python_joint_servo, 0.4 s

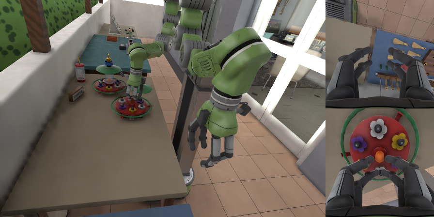R joints -55 -30 58 68 140 119 -46, 275 79 100, 0 0 -100, -49 -87 0, 24, tips 18 -20 146, 18 20 146, -18 10 143, -18 -9 143. L joints 83 -2 75 41 62 -150 -100, 135 655 283, 0 0 -100, -21 98 0, 36, tips 18 26 147, 18 -26 147, -18 -26 147, -18 26 147. Torso joints 844. Base. Camera 343 943 611, -22 -81 -54, -97 18 13
right.servo_j([-0.957, -0.518, 1.009, 1.193, 2.441, 2.069, -0.800])
right.gripper.move(0.024)
right.move_thumb(0.018, -0.020, 0.146)
right.move_index(0.018, 0.020, 0.146)
right.move_middle(-0.018, 0.010, 0.143)
right.move_ring(-0.018, -0.009, 0.143)
left.servo_j([1.455, -0.043, 1.308, 0.718, 1.084, -2.617, -1.737])
left.gripper.move(0.036)
left.move_thumb(0.018, 0.026, 0.147)
left.move_index(0.018, -0.026, 0.147)
left.move_middle(-0.018, -0.026, 0.147)
left.move_ring(-0.018, 0.026, 0.147)
torso.move(0.844)
base.move(0.000, 0.000, 0.000)

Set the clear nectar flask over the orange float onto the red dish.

right.servo_j([-0.828, -0.545, 1.153, 1.173, 2.350, 2.222, -0.979])
right.gripper.move(0.062)
right.move_thumb(0.018, -0.039, 0.146)
right.move_index(0.018, 0.039, 0.147)
right.move_middle(-0.018, 0.038, 0.147)
right.move_ring(-0.018, -0.038, 0.147)
left.servo_j([1.454, -0.041, 1.291, 0.735, 1.085, -2.620, -1.735])
torso.move(0.847)
